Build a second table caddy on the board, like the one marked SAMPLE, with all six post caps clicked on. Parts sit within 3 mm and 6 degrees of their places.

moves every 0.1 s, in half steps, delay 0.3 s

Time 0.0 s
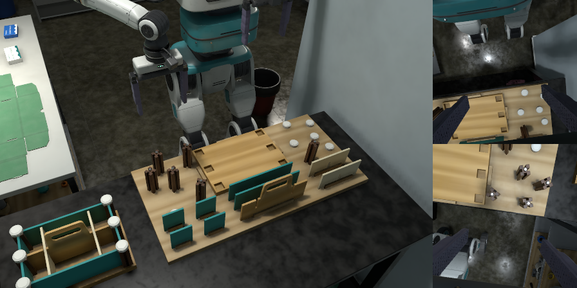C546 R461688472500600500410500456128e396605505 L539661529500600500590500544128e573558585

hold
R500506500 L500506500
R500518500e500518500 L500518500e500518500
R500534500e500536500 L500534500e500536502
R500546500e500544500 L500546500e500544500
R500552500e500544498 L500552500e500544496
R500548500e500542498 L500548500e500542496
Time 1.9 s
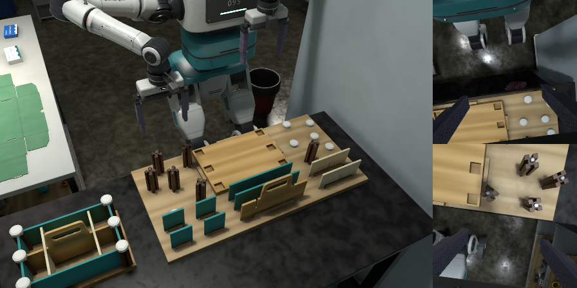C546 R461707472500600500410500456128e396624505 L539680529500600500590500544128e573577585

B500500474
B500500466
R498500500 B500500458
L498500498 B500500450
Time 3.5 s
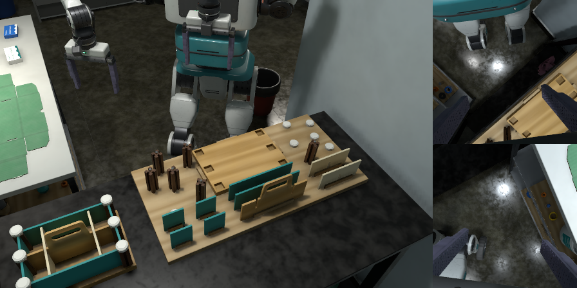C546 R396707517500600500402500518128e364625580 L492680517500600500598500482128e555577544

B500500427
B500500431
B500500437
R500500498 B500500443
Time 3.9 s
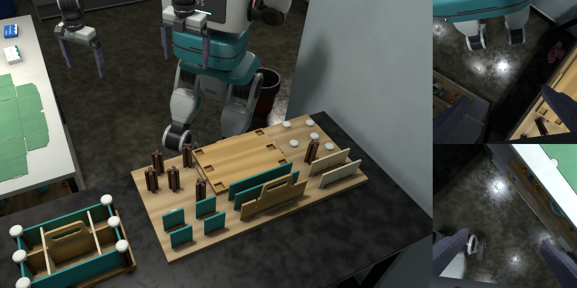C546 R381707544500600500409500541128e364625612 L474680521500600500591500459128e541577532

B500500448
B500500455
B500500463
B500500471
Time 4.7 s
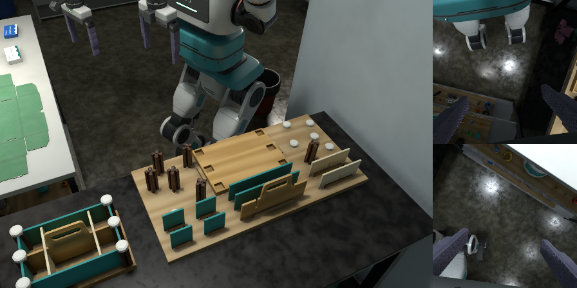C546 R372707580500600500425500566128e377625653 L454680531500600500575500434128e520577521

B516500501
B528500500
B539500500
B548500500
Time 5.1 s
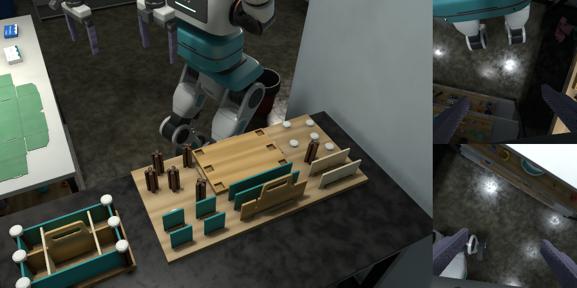C546 R370706581500600500426500567128e378624654 L452680530500600500574500433128e518577520

R500502498 B555500500
B560500500
B563500500
B564500500
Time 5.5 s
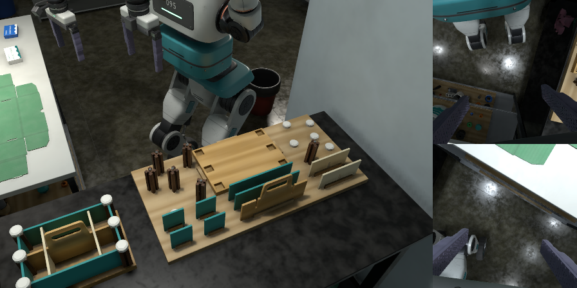C546 R358707567500600500426500567128e367624643 L440680517500600500575500433128e508577508

B564500500
B562500500
B558500500
B552500500
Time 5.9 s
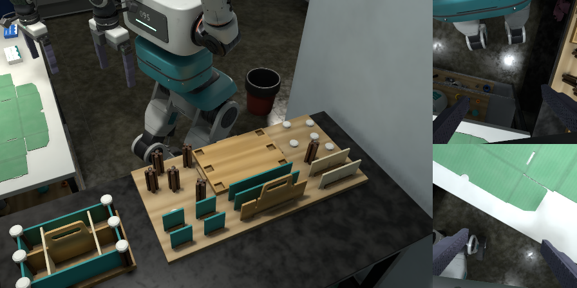C546 R339707546500600500426500567128e349624622 L421680496500600500575500433128e489577488

B544500501
B535500501
B525500500
B515500500
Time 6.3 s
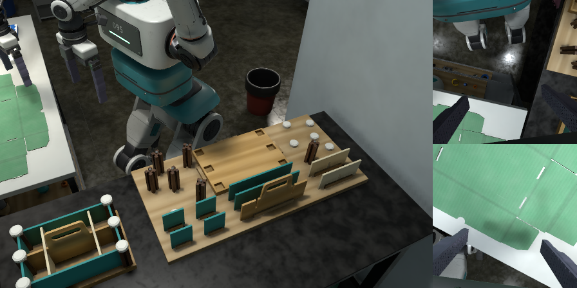C546 R323707527500600500426500567128e331624602 L404680477500600500575500433128e472577468

B505500501
B500500506
B499500515
B500500525
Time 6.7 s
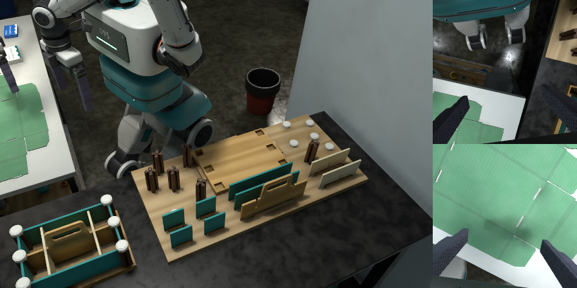C546 R316707520500600500425500567128e323624593 L398680469500600500575500433128e464577459

L500502498 B500500533
R500500498 B500500541
L502500500 B500500549
B501500556
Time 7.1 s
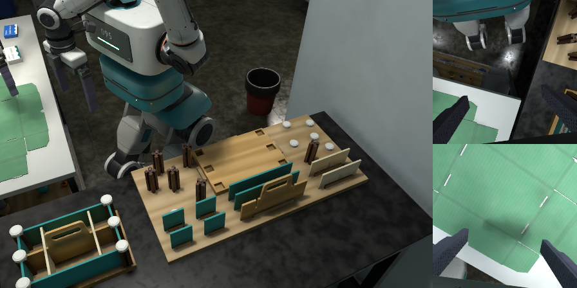C546 R317707513500600500422500562128e321624588 L402680468500600500578500438128e467577461

B501500562
R500500498 B500500567
B500500572
B500500576
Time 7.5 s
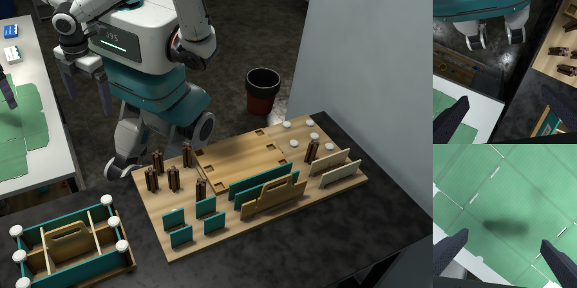C546 R322707493500600500413500549128e314624569 L413680462500600500587500451128e477577465

B500500578
L502500500 B500500580
B500500581
B500500580
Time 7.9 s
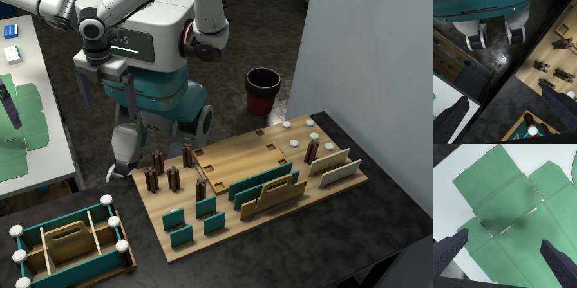C546 R334707467500600500404500529128e309624540 L429680457500600500596500472128e491577474

B500500578
B500500576
B500500573
B500500568
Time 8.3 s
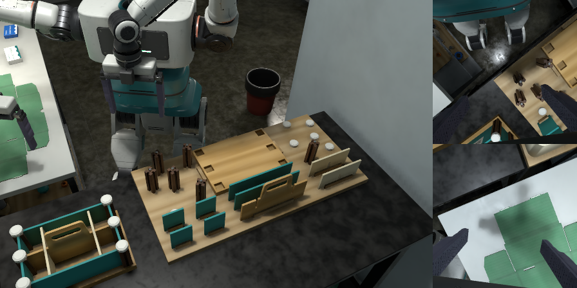C546 R353707442500600500400500504128e311624506 L448680456500600500600500496128e504577487

B500500562
L498500500 B500500557
B500500550
B500500542
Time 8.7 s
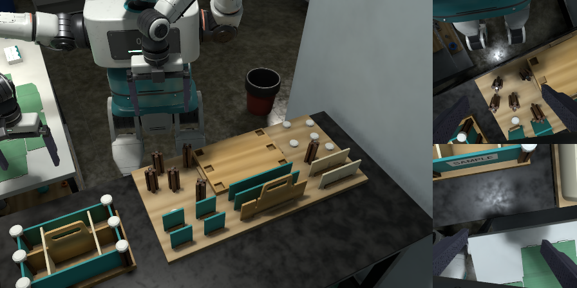C546 R375707425500600500402500482128e320624477 L465680459500600500598500518128e513577502

B500500534
R498500502 B500500526
B500500517
R498500500 L498500500 B500500508
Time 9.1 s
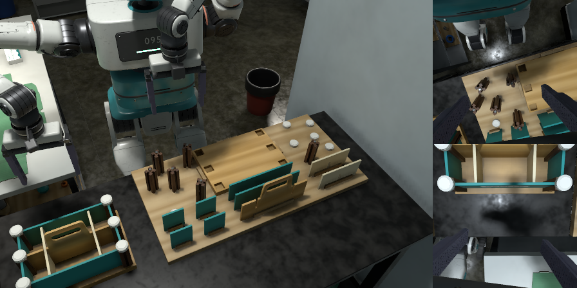C546 R391707416500600500405500468128e330624459 L475680463500600500595500532128e516577513

hold
hold
hold
hold
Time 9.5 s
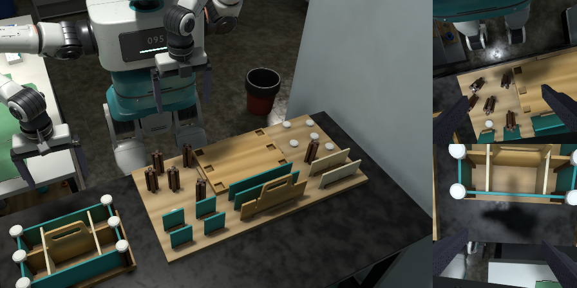C546 R396707414500600500407500464128e334624453 L478680464500600500593500536128e517577518

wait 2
R498498500500502500500
R494496500500506500500
R492496500500508498500
R492496500500510498500e490500512
R490494500500512498500e492498512
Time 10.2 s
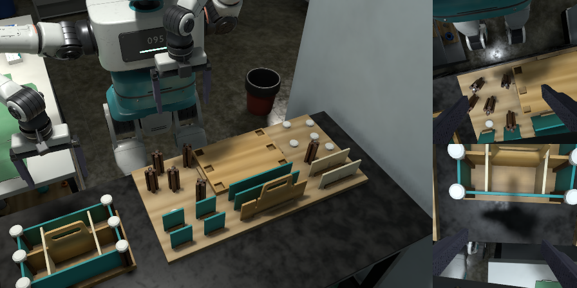C546 R396707414500600500406500465128e334624453 L478680464500600500593500536128e517577517

R490492502500514496500e488502516
R488492502500514496500e484506518
R488492504500516494500e484508520
R488492504502520494500e484508520
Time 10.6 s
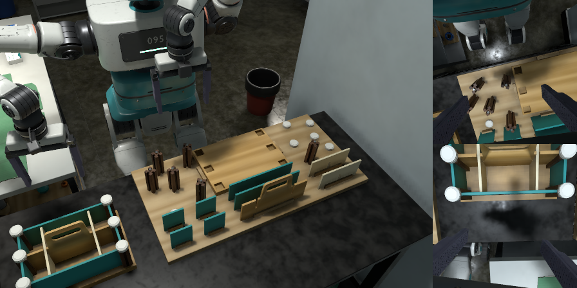C546 R394705414502600500404502473128e332625455 L478680464500600500593500536128e517577517

R490492504502520494500e484510520
R492492506502520492500e484514520
R496494508504522490500e482520520
R498494508504522490500e484522518
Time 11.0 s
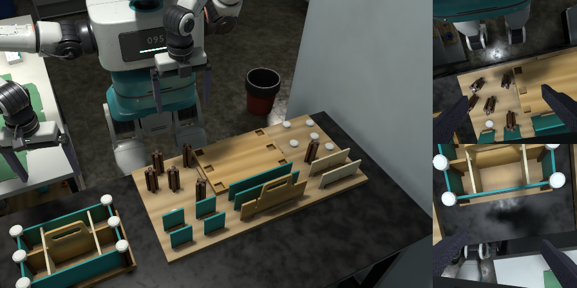C546 R391703415507600500401507487128e328627460 L478680464500600500593500536128e517577517

R502494508504522490500e484524518
R508494510506522488500e486526516
R512494512508522486500e488532512
R516494512508520486500e488536510
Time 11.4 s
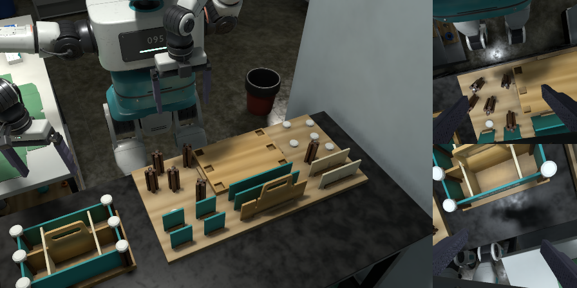C546 R390702416514599500401514503128e324631464 L478680464500600500593500536128e517577517

R522494512508518484500
R528494514508516484500e494536504
R534492514510514486500e498538496
R540490517512514486500e502538488
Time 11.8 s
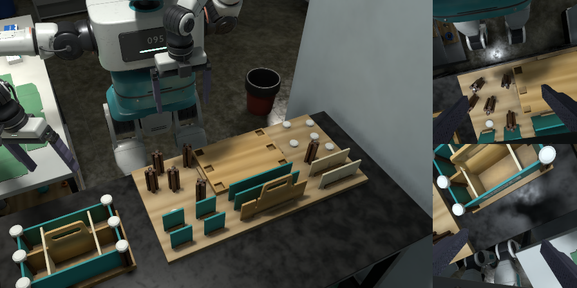C546 R393701419525597503405524520128e321639467 L478680464500600500593500536128e517577517

R544488517512512486500e504542488
R548484517510508486500e508538482 Le500498498
R550484517512506488500e510532476
R554480519512504488500e516528470 Le500504502
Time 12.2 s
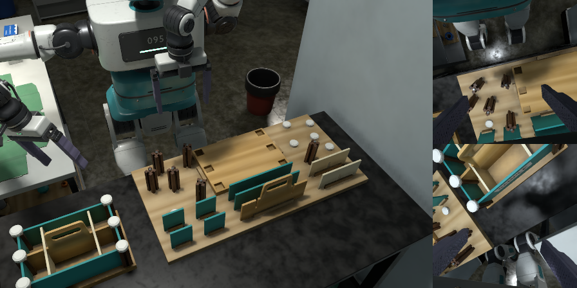C546 R401699422537593507411533533128e321646467 L478680464500600500593500536128e517577517

R552478521510502490500e518520468
R550476523510500494500e522518464
R550476525510500496500e522510464
R548476525508498498500e529502460
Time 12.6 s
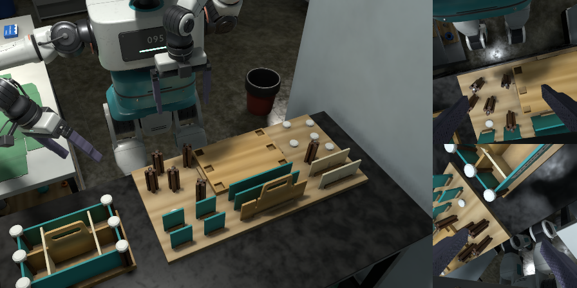C546 R412695426545588512416537540128e323654461 L478681464500600500593500536128e517577517

R544474525506496500500e527496462
R540476527506496502500e526488464
R534478526506496506500e531484462
R530478524504498508500e530478464
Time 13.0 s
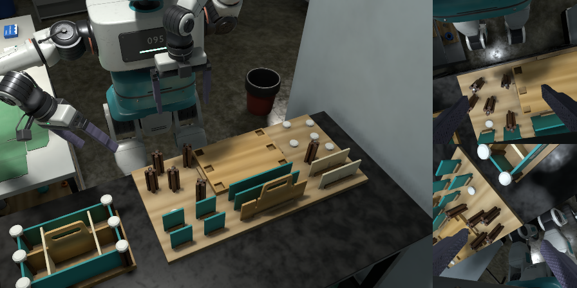C546 R423689431546587519416536541128e329656453 L478680464500600500593500536128e517577517

R526478522500498510500e530470466
R520480522498498512500e530464470 Le502500500
R514482522498498514500e526462476
R510486518498500514500e526458480
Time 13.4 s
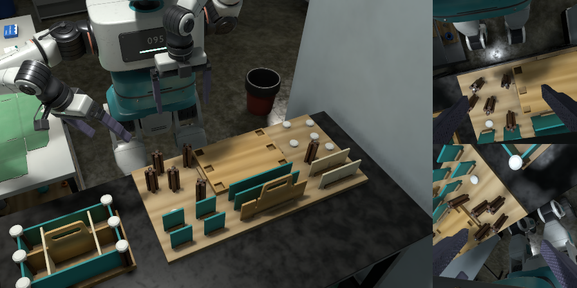C546 R430684436541588522414530541128e335653445 L478680464500600500593500536128e517577517

R506486514496502516500e526458482
R502486512494504516500e524452488
R500488510494504516500e522452492
R496488506492504516500e522454494
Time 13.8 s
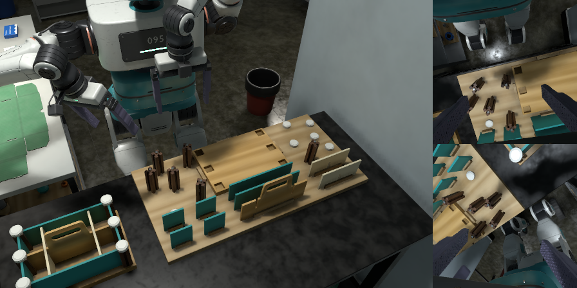C546 R433681441531593521411521540128e342644439 L478680464500600500593500536128e517577517

R494490504492506516500e518456498
R492490504492508514500e516458502
R490490502492508514500e514458504
R490490500492508514500e514458506
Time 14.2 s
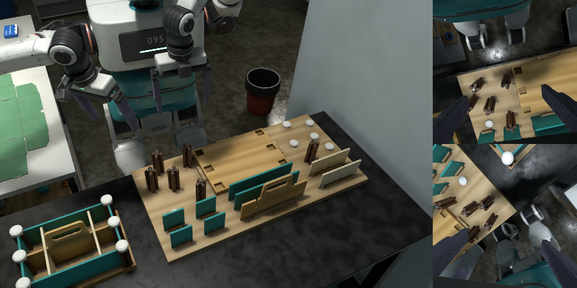C546 R433678443519597514410512542128e347634437 L478680464500600500593500536128e517577517

R490492498492506512500e512464508
R490492498492506510500e510468508
R490492498494508510500e508470508
R490494498494506508500e508476508
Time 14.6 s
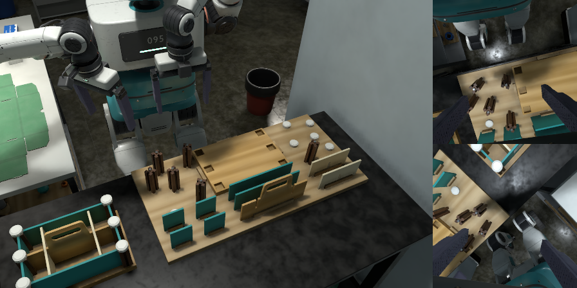C546 R431676443509599507412505547128e350624437 L478680464500600500593500536128e517577517

R492494498496506506500e506480508
R494496498496504506500e504482506
R496496498496504504500
hold
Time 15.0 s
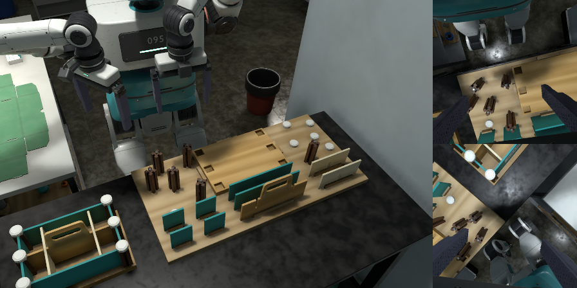C546 R429674442503600502414501551128e352618439 L478680464500600500593500536128e517577517

R498498500
hold
R500500500
hold
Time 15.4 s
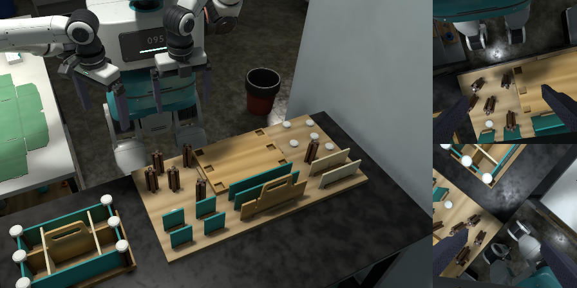C546 R428674442500600500415500553128e353615440 L478680464500600500593500536128e517577517

hold
R498512498500500502460 L498508492500496500460e504506486
R496526494500500502460 L496520480500492500460e508514466
R492548488500500500460 L492540464500488500460e507526442
R488564484 L489554448500482500500e503536424
R488568484500500500460 L485564438500478500460e493542420
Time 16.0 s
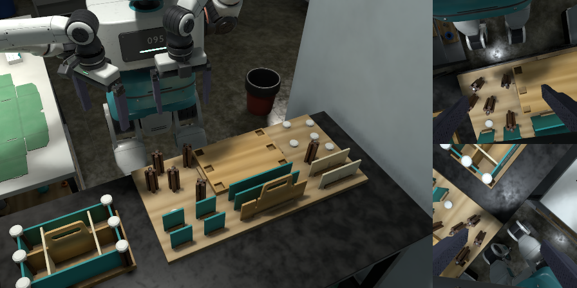C546 R428675442500600500415500553128e353616440 L478681463500600500593500537128e518578516

R490560486500500500460 L485568436498476500460
R492542490498500500461 L485570436498474500460
R494524494 L485566436498476500470
R498512498 L489558442498480500500e491554440
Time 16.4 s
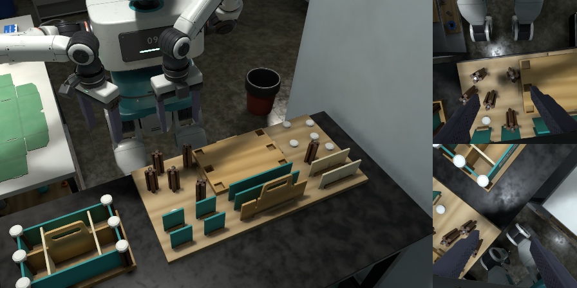C546 R425687439500600500415499553083e351622439 L475692453500600501587500549088e517585501

R500508500 L491548452498482500500e511556448
L494534466498488502500e508540466
L496520480498494500500e504524482
L498512492498496500500e506514490
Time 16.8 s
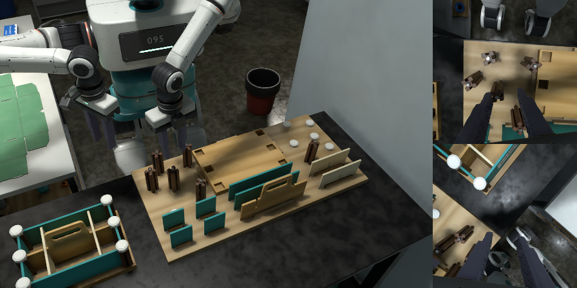C546 R424694438500600499415500553044e349625438 L472706440501600501577499563044e512596486

Le510508494
L500502500
hold
L500500500
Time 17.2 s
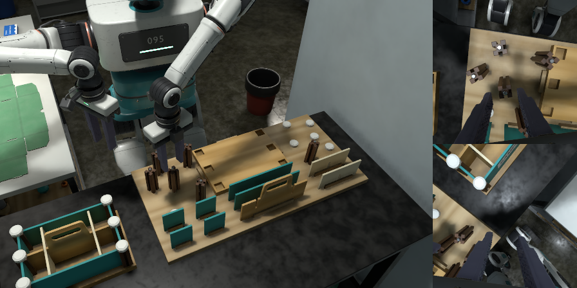C546 R424694438500600499415500553044e349625438 L471712434500600500573500569044e513603481

hold
L502504500
L500518500e506514492
L500536500e510528484
L500550500e510536478
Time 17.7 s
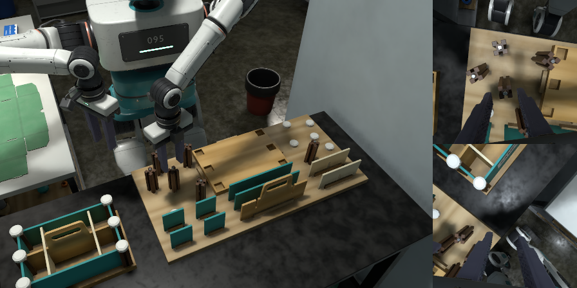C546 R424694438500600499415500553044e349625438 L471712434500600500573500569044e514603480

L500554500e512540476
L500542500e508532482
L500524500e502516492
L500510500e498504498
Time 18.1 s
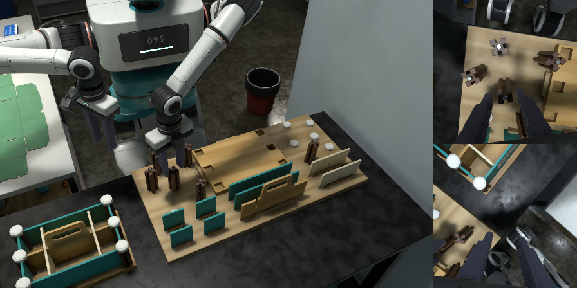C546 R424694438500600499415500553044e349625438 L471719435500600500573500569044e516609477

Le500500500
hold
L500500500500500500460
L500500500500500500460
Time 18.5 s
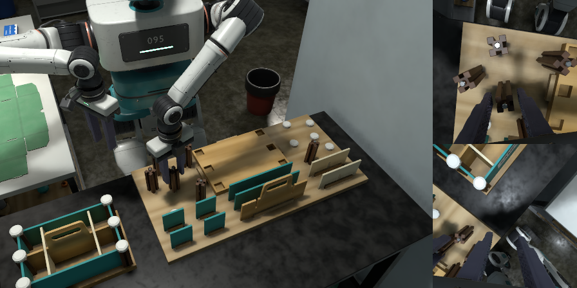C546 R424694438500600499415500553044e349625438 L471726435500600500573500569044e517613474

L500500500500500500460
hold
L500500500500500500474
hold
L500498500
